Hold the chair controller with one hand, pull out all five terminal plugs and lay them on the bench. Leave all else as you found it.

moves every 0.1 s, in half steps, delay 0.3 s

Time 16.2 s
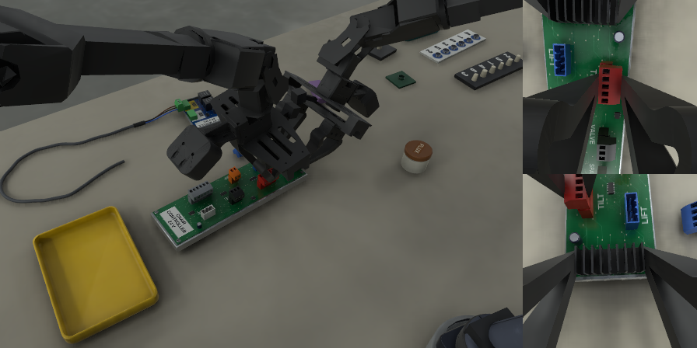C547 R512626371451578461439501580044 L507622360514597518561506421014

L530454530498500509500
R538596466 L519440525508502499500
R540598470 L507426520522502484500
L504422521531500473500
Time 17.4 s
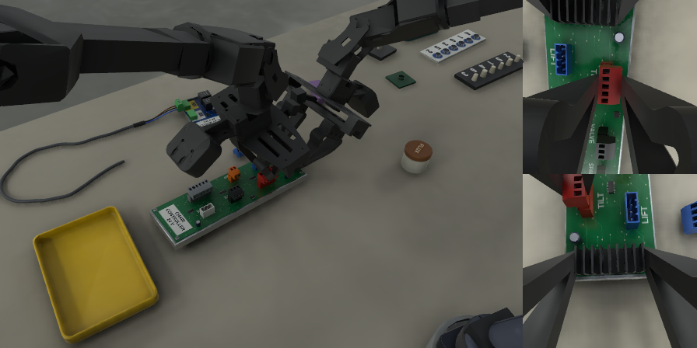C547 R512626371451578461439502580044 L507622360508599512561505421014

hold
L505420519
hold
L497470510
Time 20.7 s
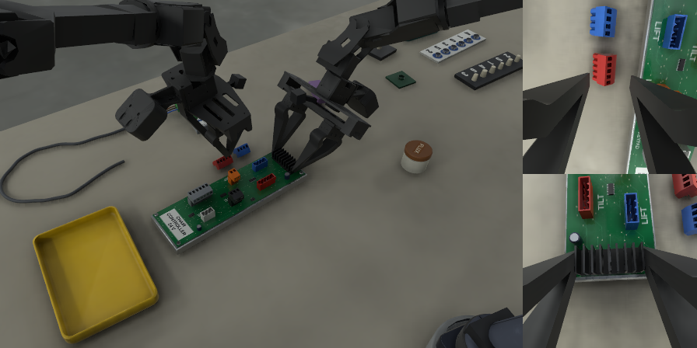C547 R512626371451578461439501579044 L491618371510599509563501423029

L515510491498500506500
L510508503498500506500
L508506506497500508500
L508498509
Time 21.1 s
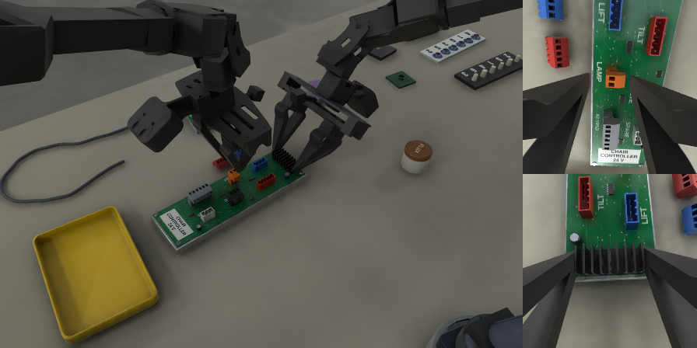C547 R512626371451578461439501579044 L495620362506600506563501422029

hold
hold
hold
hold
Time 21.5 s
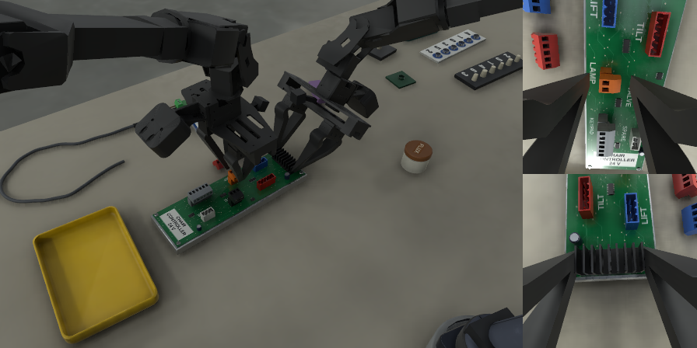C547 R512626371451578461439501579044 L495623361502600502563501422029

L510486510503500500471
hold
hold
L510486507
hold
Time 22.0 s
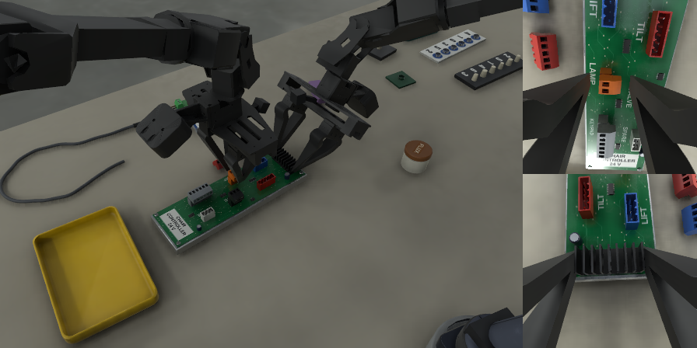C547 R512626371451578461439501579044 L495623362501600502563501422019

hold
L510478510508502496500
L512462514512500494500
L515452517513500493500
L514448518
L515444519
L514440518512500494500
L515436517
L515432517509500495500
L515432517
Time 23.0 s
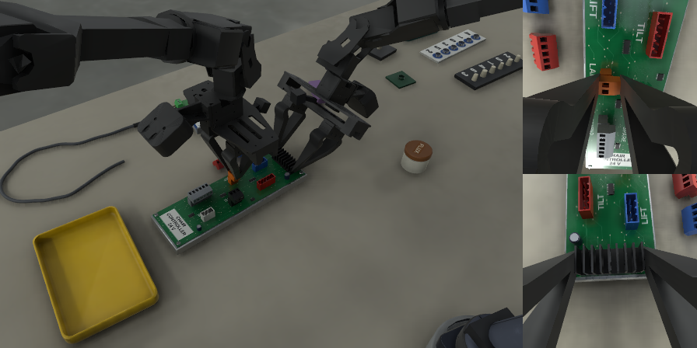C547 R512626371451578461439501579044 L495623362501600501563501422014

hold
hold
hold
hold
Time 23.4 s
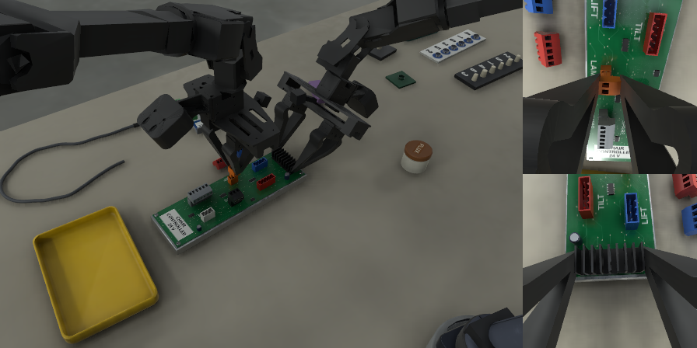C547 R512626371451578461439501579044 L496619362501600501563501422014

R533578480497496480500 L493464520508502496500
R525558487498496486500 L474466531505502496500
R516538489499498489500 L451474548
R509518492499498494500 L432488559
R500502493500498497500 L433516552504496498500
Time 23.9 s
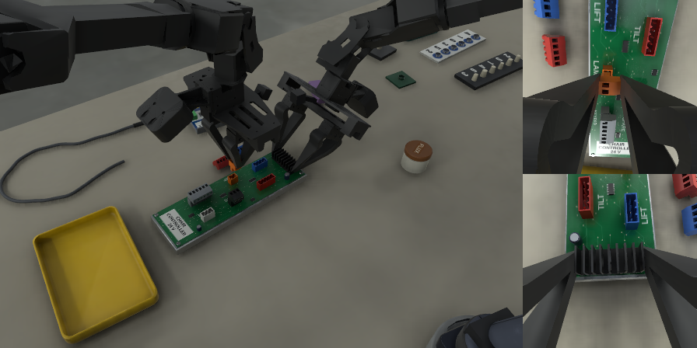C547 R512626371451578461439501579044 L495618363501600502562501421014

R496488495499498502500 L444538537501496498500
R495486494 L467542523
L483540512
L494532505
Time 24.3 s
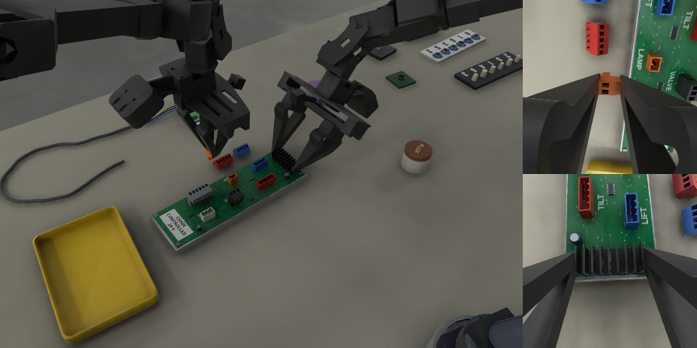C547 R512626371451578461439501579044 L485620370501600502563501422014

R495486494500500503500 L496520505
L496510505
hold
hold
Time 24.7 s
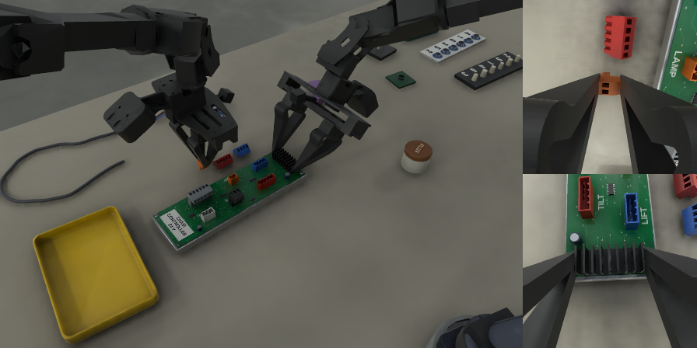C547 R512626371451578461439501579044 L483627371502600502563500422014

hold
R495486494500500503513 L498498503501500498515
hold
hold
hold
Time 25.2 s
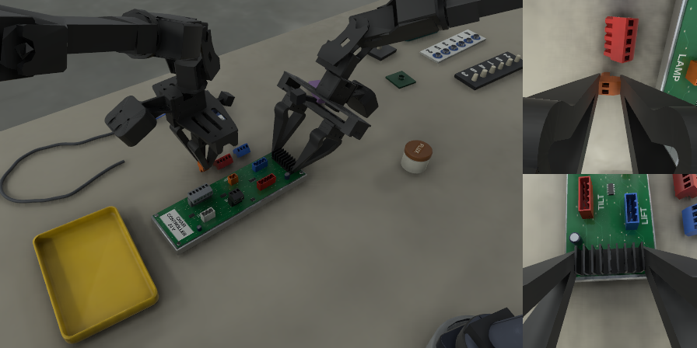C547 R512626371451578461439501579045 L483627371502600502563500422014

L496492505503500500500
hold
L498476506505500496500
L501448508510500493500
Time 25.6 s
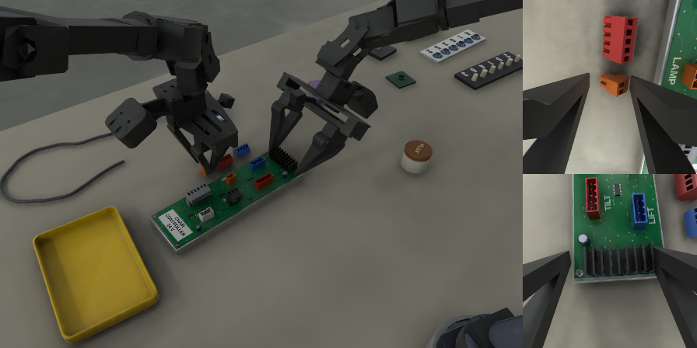C547 R512626370451578461439501579056 L483628370502600501563500422029

R493470500501500506500 L508422499513500490500
R488442503501500508500 L519400485515498487500
R478428499 L535408461515498487500
R467428490501498508500 L554432436515500487500
R449432481503498510464 L570456422515502487500
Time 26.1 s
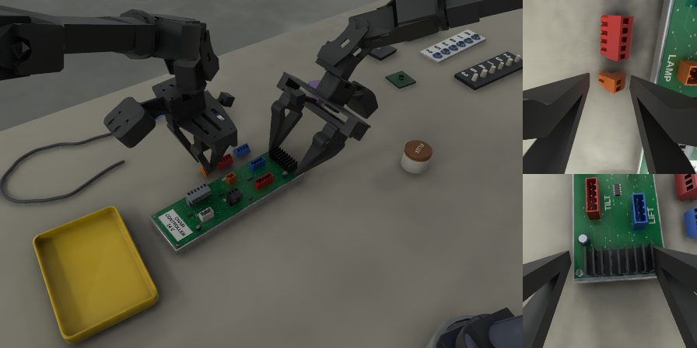C547 R512626370451578461439501579057 L484624370504600503562500422029

R434448467 L571470421515502487500
R429468458500498507500 L556482434515502487500
R427476457 L538496454515500487500
R434478462 L521504476515500487500
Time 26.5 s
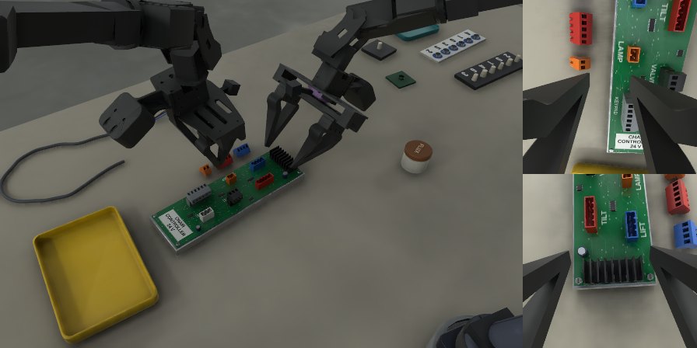C547 R508620370451578461439501579051 L491617360510599509563501422029

R445484470501500508500 L508508493514498488500
R459490478 L502502501516500489500
R471498485 L501496506517500488500
R479498491 L500490507
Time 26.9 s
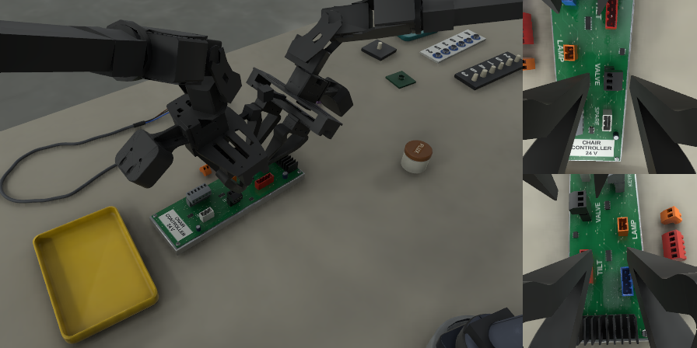C547 R499620363451577460438501579021 L496619352515598514563501422029

R484496495 L498484509512498491500
R486490495500500507500 L498482509
hold
R492490494
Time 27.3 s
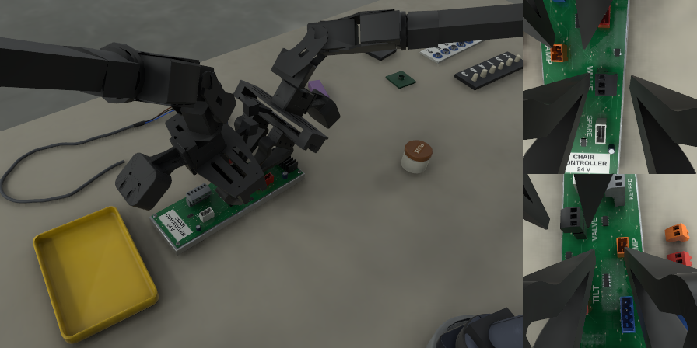C547 R496624361450577461438500579020 L496622352519596519563503422029

hold
hold
R491484495 L497476510504500498500
R485478496502498504500 L494474511
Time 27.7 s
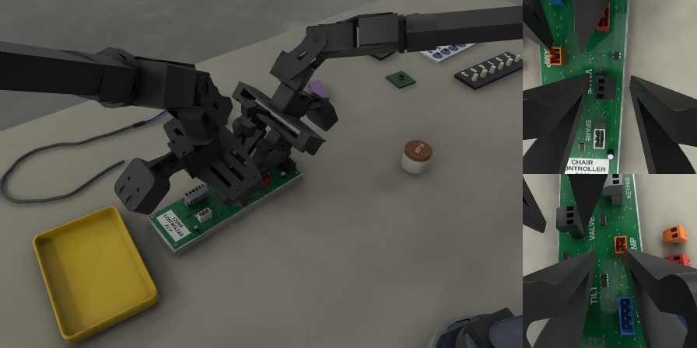C547 R495624361449576460439500579020 L496623352520596520563503422029

R481478498
R478480499 L498472516505500496500
R478480499502498507500
R481482498 L502472517
hold
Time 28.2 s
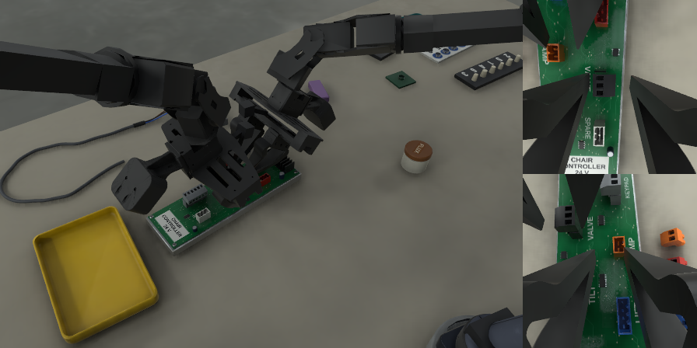C547 R494624362449577461438500578020 L495623351519596518563502422029

R485472496
hold
hold
L501476518
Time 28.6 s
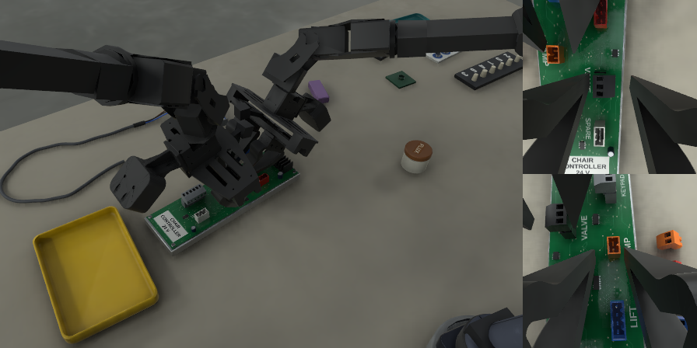C547 R493625362450577461438499578021 L495623351519597518562502422029

R489472494501500506479 L500478520508500496471
hold
hold
hold
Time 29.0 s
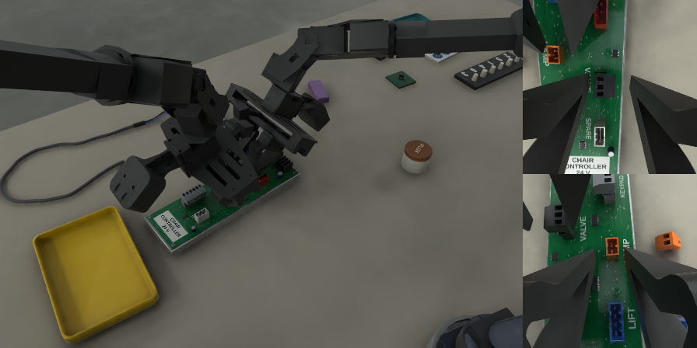C547 R493625362450577461437499578019 L495623351519596518562502422028

hold
hold
R492478494499500504500 L502476517506498495500
R502514497500500497500 L506464525510498493500
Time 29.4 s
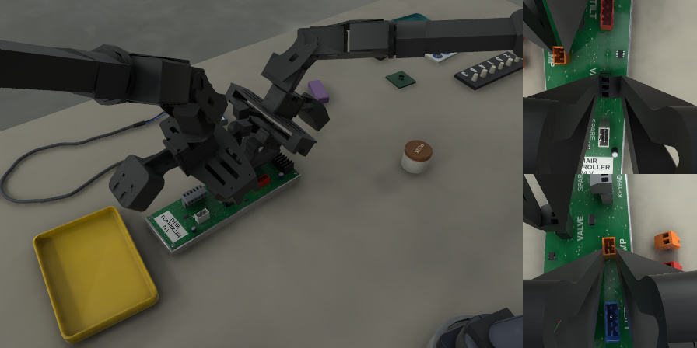C547 R493625362450577461438499578008 L495622352520596518562502422014

R513554500500498487500 L510450533515498491500
R524580498499498482500 L512444534
R534598498500498477500 L512440534
R537602498500498477500 L513436533512500494500
L513434533
L513432533511498496500
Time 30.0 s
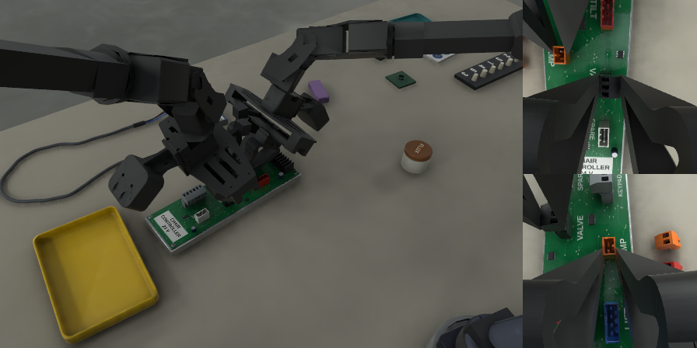C547 R493625362450577460438500578008 L494622352520596518562502422014

L513432533
L513434533512500494500
R537602498503496477500
L505464516
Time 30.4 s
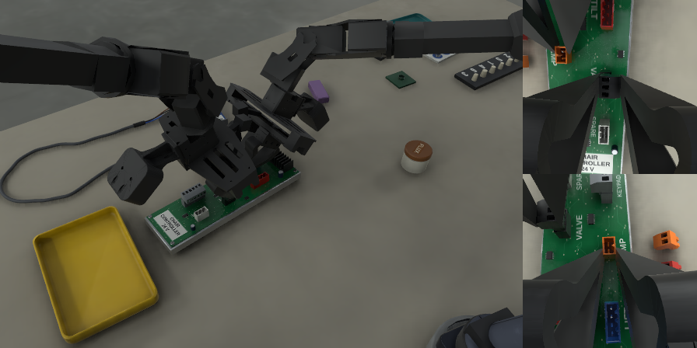C547 R492625363450577460438501578008 L494620352519597516563501422014

hold
L501472516
L490476523505498496500
L477480533
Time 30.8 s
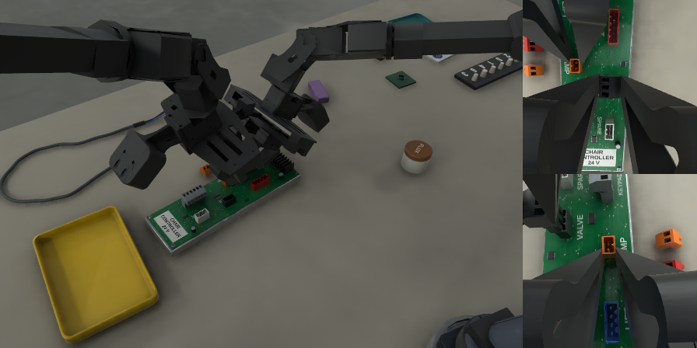C547 R493626362450577460438501578008 L496616354520596518562502422014

L459480547
L443486557
L432496566
L428508568505496496500
L439528554502494497500
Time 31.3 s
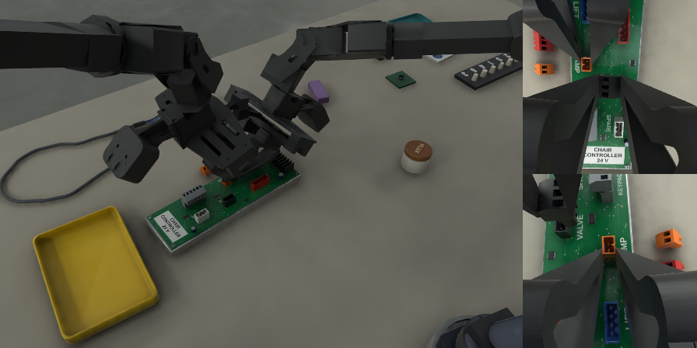C547 R493626362450577460438501578008 L492616358520596518562502422014

L455540536501494498500
L474542521
L489534514
L495526506502498497500
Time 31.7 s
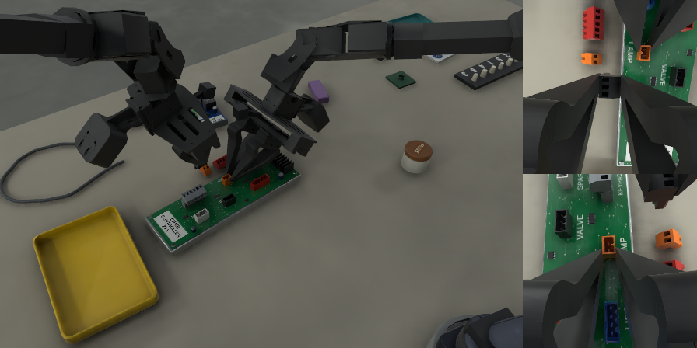C547 R493626362450577460438501578008 L481620365520596518563501423014

L496518505502496497500
hold
hold
hold
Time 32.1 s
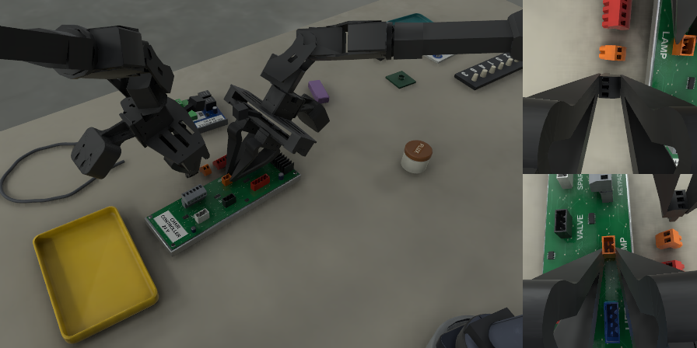C547 R493626362450577460438501578008 L479626367521596518564501423014

L495500504500498500515
hold
hold
hold
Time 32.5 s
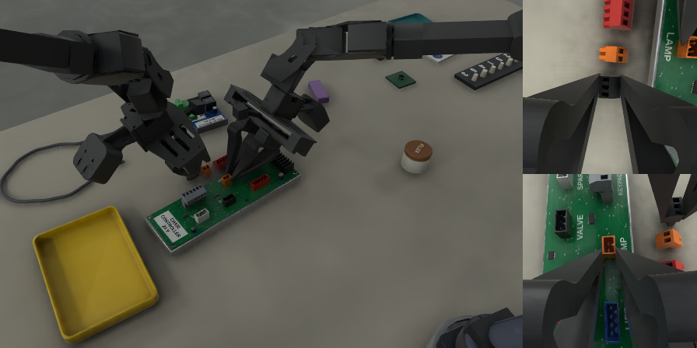C547 R493626362450577460438501578008 L479627367521596519565501424015

L498486506503498500500
L504456511503500502500
L511424511504500505500
L518406493503502510500
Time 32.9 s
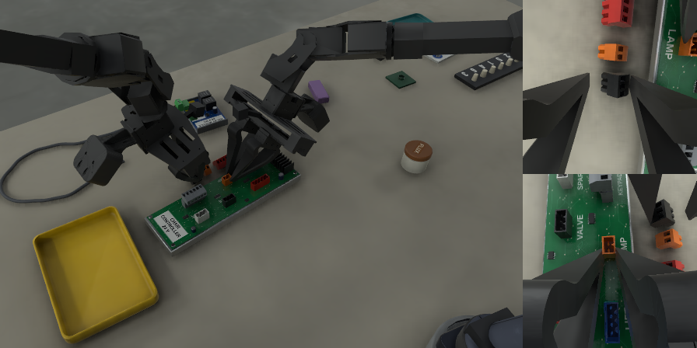C547 R493626362450577460438501578008 L479628367521596518565500424029

L521404463501504511500
L520428437500504513500
L517458425500502513500
L514494435497502513500
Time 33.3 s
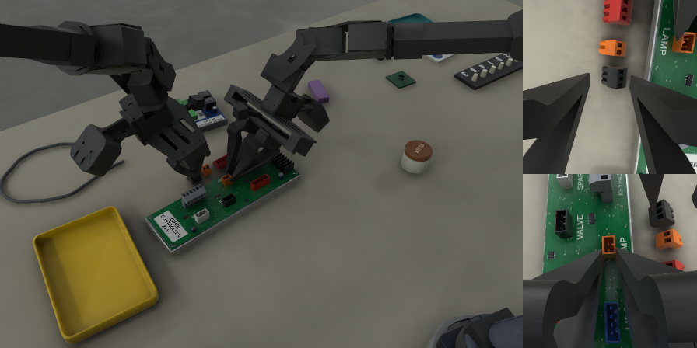C547 R493626362450577460438501578008 L479622365517597515565500424029

L513518454496502515500
L510522480496502515500
L508516499497502513500
L506514505495502514500
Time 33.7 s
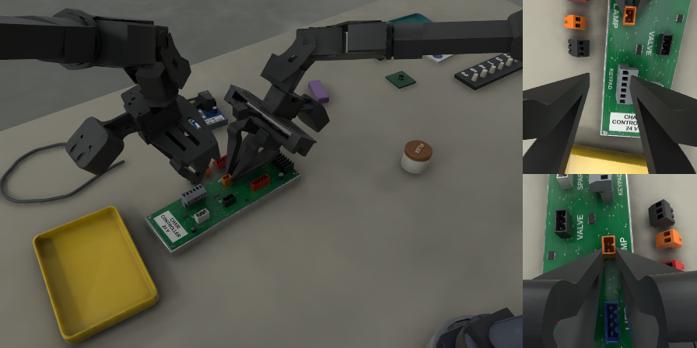C547 R493626362450577460438501578008 L482618354509599511565503424029

L507504510496500512500
hold
L508492509502502504500
hold
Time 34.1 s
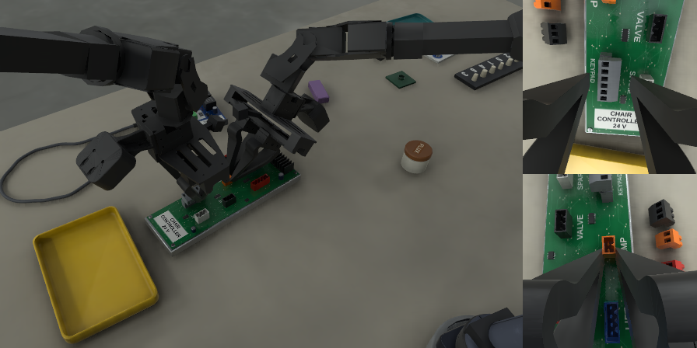C547 R493626362450577460438501578008 L482622352501600507564505424029

hold
L510490510
L510492510504500498471
hold
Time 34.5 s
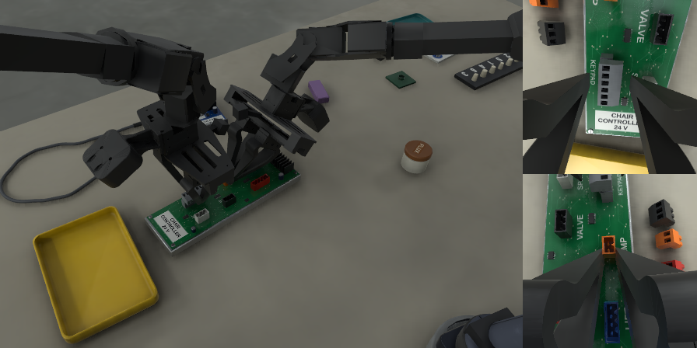C547 R493626362450577460438501578008 L482623352498600506564506423029

hold
hold
hold
hold
